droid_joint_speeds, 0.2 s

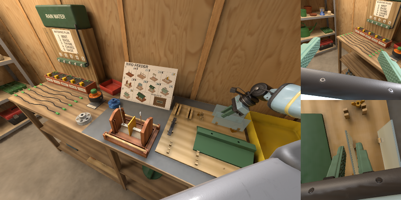R joints 81 80 -89 71 -60 61 -69, 443 -577 107, 31 36 -88, 76 -65 1, 21. L joints 2 40 74 139 -113 79 -7, 285 556 436, 98 19 -9, 17 -97 -17, 110. Torso joints 516. Base. Head -16 38. Camera 96 -24 594, 76 -22 -62, -28 -96 0

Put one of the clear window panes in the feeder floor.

[-0.04, -0.02, 0.00, -0.01, 0.02, -0.05, -0.02, 0.81, 0.00, 0.00, 0.00, 0.00, 0.00, 0.00, 0.00, 0.00, 0.000, 0.000, 0.000, 0.00, 0.00, 0.00]
